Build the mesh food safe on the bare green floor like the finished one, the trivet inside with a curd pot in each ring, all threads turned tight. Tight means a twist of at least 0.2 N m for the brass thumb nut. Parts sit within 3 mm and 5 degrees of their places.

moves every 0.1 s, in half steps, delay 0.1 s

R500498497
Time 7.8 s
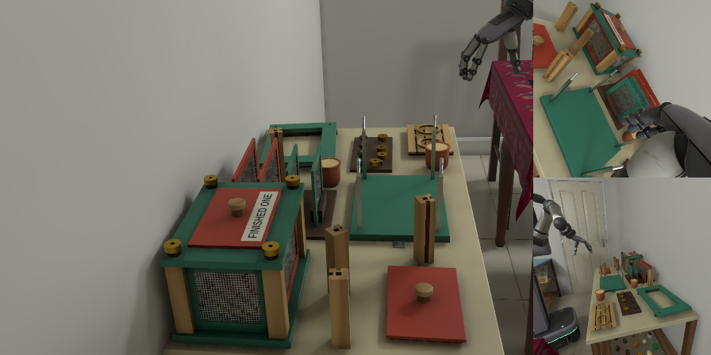C526 R600595540500600500401500485081t513490603i518589604m503590605r489590602e639517484

Rm500499500
Ri498500500m500484499r500491501
Ri496500500m500463488r500464495
Ri496500500m501453468r502447473
Ri497500500m502465463r502458456
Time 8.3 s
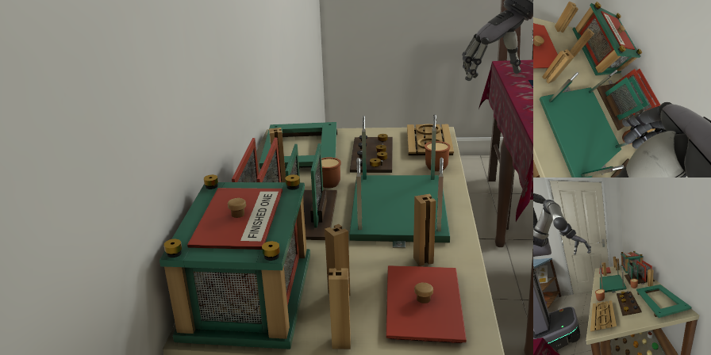C526 R599595540500600500401500485073t513490603i515589604m503561599r489564601e639517484

Rm501485474
hold
Rm500499495r500499494
Rm500500496r500500496
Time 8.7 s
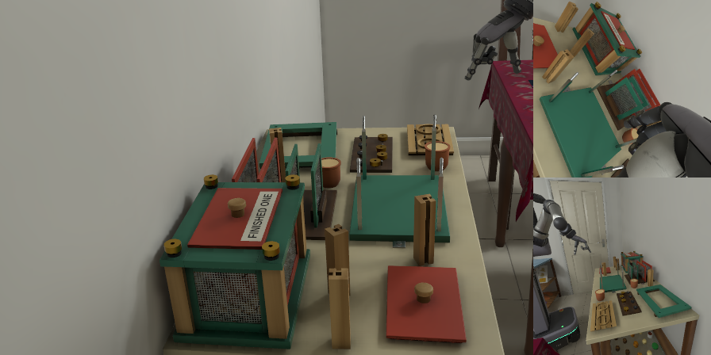C526 R599595540500600500401500485061t513489603i513589604m505537566r491533559e639517484

B503498496
B512492486
Rr500500499 B524483471
B535474458
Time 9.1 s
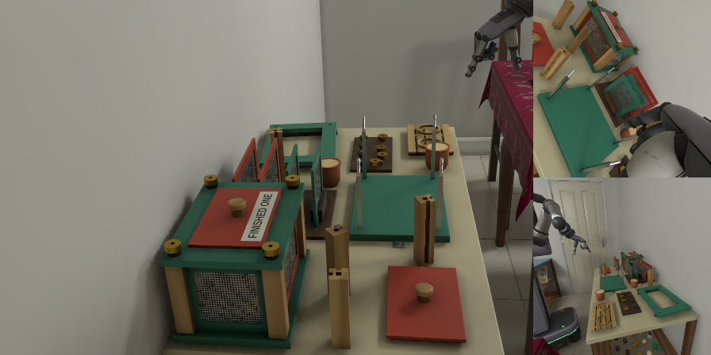C526 R600594544500600500401500488061t513489603i513589604m505537563r491534556e638517486

R491506505 B543468449
B548465443
B548464441
B546465443
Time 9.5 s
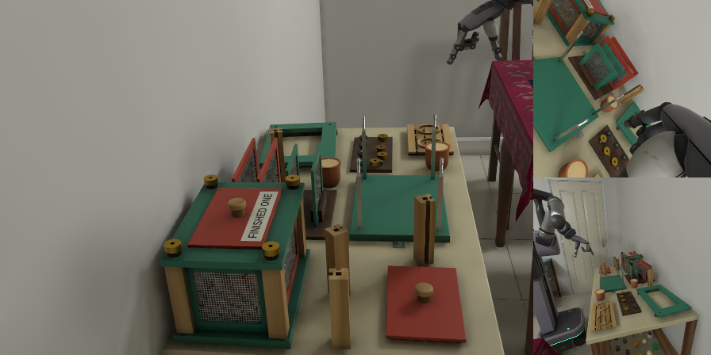C526 R599595574500600500400500506061t513489603i513589604m505537563r491534556e627517510

B541469449
B534475459
B523483472
B512492486
